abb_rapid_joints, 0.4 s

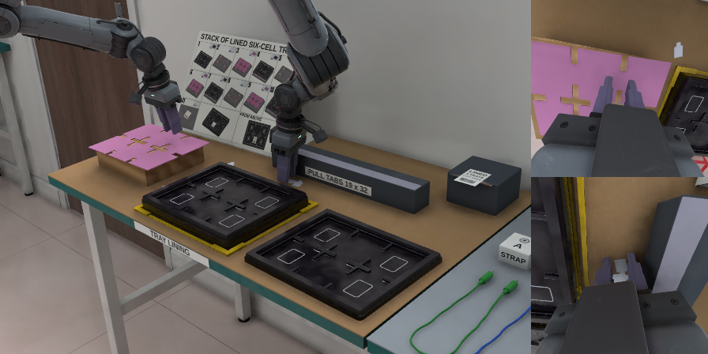R joints 24 10 -59 62 -52 -48 -4, 362 -15 19, -4 13 -99, 96 28 0, 26. L joints -27 40 -13 113 -38 -56 70, 268 299 102, 21 0 -98, 0 -100 0, 24. Torso joints 653. Base. Camera -727 -1087 732, 62 66 -42, 70 -71 -7
T_ROB_R: MoveAbsJ [24.4,9.6,-58.8,61.9,-52.4,-48.4,-4.2], vmax, fine, tool0;
T_ROB_R: g_MoveTo 26.4;
T_ROB_L: MoveAbsJ [-27.2,40.1,-13.0,112.7,-37.8,-55.7,70.1], vmax, fine, tool0;
T_ROB_L: g_MoveTo 23.7;
Set_torso [652.7];
Set_base [0.0,0.0,0.0];

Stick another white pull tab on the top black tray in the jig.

T_ROB_R: MoveAbsJ [24.3,9.4,-59.5,60.6,-50.2,-47.2,-5.3], vmax, fine, tool0;
T_ROB_L: MoveAbsJ [-27.2,40.2,-12.9,112.7,-37.9,-55.7,70.1], vmax, fine, tool0;
